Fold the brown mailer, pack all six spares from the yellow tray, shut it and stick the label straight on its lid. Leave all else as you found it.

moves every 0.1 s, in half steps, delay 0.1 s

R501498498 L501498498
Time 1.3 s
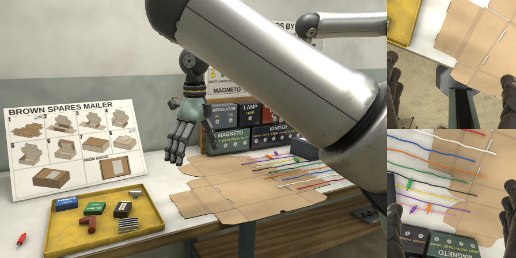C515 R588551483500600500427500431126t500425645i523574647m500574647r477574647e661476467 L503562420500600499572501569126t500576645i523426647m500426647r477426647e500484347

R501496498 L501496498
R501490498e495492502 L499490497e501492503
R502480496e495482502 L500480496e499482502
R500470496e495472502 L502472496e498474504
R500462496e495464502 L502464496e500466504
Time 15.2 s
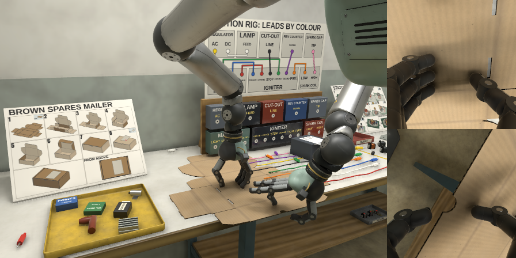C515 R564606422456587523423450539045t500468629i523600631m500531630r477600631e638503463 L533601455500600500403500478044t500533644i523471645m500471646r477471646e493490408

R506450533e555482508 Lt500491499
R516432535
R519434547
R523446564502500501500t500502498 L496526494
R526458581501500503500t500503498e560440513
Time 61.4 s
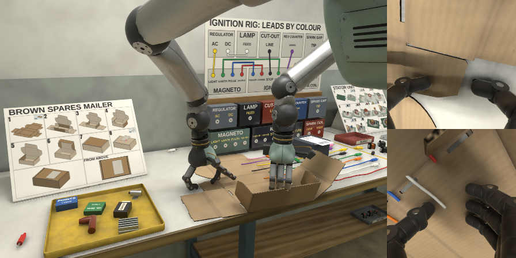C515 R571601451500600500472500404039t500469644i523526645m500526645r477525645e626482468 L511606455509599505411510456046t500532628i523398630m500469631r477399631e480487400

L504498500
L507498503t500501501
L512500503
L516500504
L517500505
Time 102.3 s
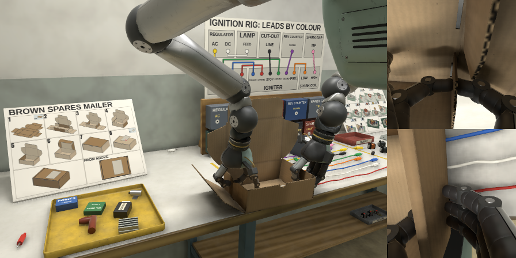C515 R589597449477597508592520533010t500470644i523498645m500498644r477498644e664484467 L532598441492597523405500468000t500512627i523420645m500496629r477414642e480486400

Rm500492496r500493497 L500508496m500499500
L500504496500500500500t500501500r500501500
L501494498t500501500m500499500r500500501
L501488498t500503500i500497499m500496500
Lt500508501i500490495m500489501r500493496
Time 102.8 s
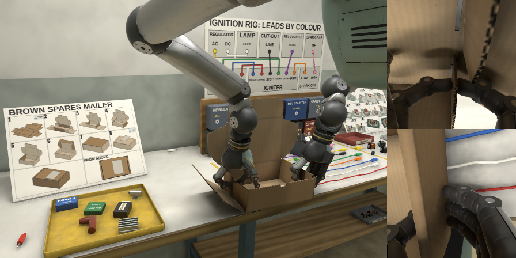C515 R589597449477597508592520533010t500470644i523498645m500498645r477498644e664484467 L532598441492597523405500468001t500513627i523420645m500494629r477415642e480486400

L499496497t500511502i500487492m500486501r500493495
Lt500508501i500490493m500490501r500487491
Lt500504501i500488491r500491493
Li500487490
hold
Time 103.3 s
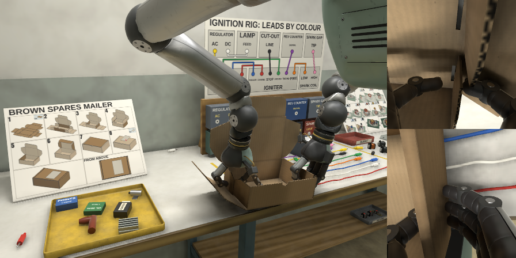C515 R589597449476597508592520533010t500471644i523498645m500498645r477498645e665484467 L532597441492597523405500468023t500522629i523410639m500482630r477406637e479485400

Lr500495496
L500498496r500495496
hold
Ri500492496 Lr500496497
Lr500496497
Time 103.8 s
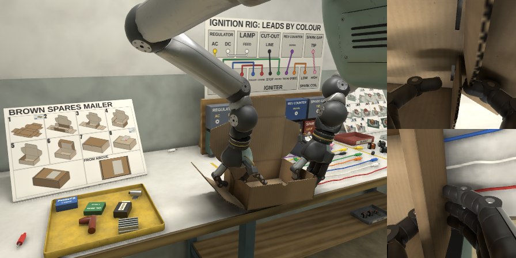C515 R589597449476597508592520533010t500471644i523498645m500498645r477498645e665484467 L531597441492597523405500468024t500523629i523398630m500481630r477404635e479485400

Lr500496497
L501486498r500496496
L501466498r500496496
L509448499500500496500
L523438503498502488500t500499500
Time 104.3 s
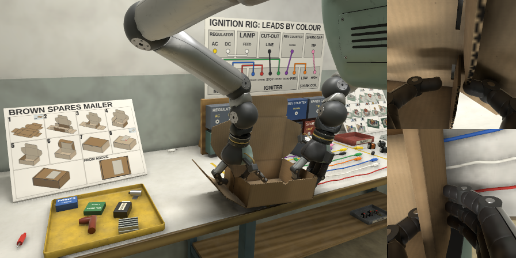C515 R589597449476597508592520533010t500471644i523498645m500498645r477498645e665484467 L531594441492597523405500468024t500523629i523398630m500481630r477400631e479483400

L541456511496502483500t500498500
L561498520495502476500e510510507
L569542523495502481500e531534520
L560570523494502493500e556550532
L547574518493502501500t500499500e567548537
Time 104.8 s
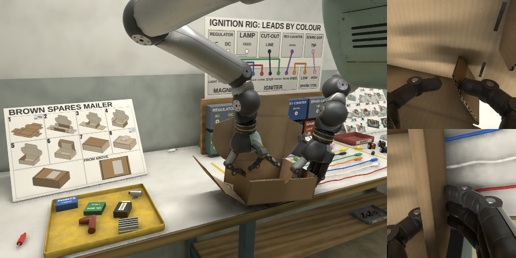C515 R589597449476597508592520533010t500471643i523499645m500499645r477498645e665484467 L544589445508598520406514470023t500521629i523398629m500481630r477397629e480483401

L535558515496500505500t500499500e555536528
L518534508498500504500t500499500e535526515
L506512501
hold
hold
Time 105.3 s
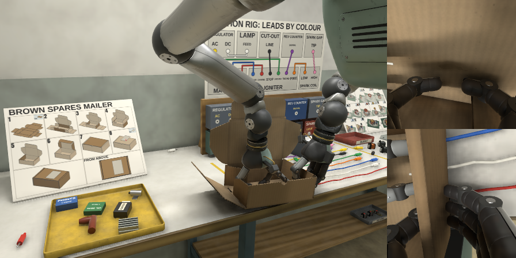C515 R590597449476597508592520532010t500471643i523499645m500499645r477498645e664484467 L552603448505599516405510470022t500521629i523398629m500481630r477397629e492492408

L499500497
hold
L501500498
L505506498
L512514497
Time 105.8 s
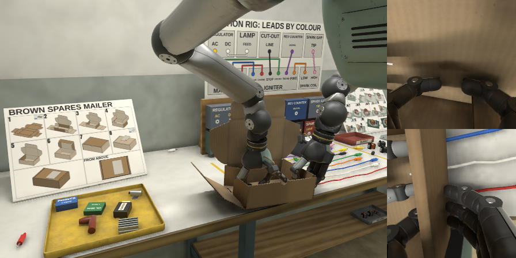C515 R589597449477597508593520533010t500471643i523499645m500499645r477498645e664484467 L552603448506599516405510470022t500520629i523398629m500481630r477397629e492492407

L518514499
L517510501
L513508499
Li500499499
Lt500501502
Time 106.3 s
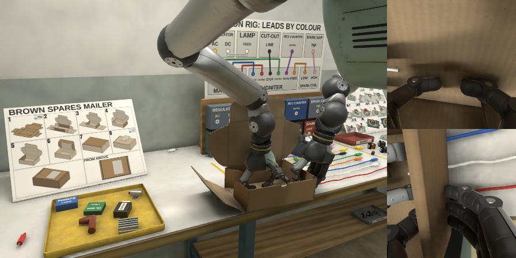C515 R590598449477597508593519533009t500472643i523499645m500499645r477499645e664484467 L555605449505599516405510470021t500520627i523399630m500481630r477397629e495494409

hold
Lt500502503i500498498
Li500497497
L503506497
Lt500502503
Lt500503504
hold
Rt500522491m500491496r500492496
Lt500503504i500496497
hold
Lt500504504i500495496
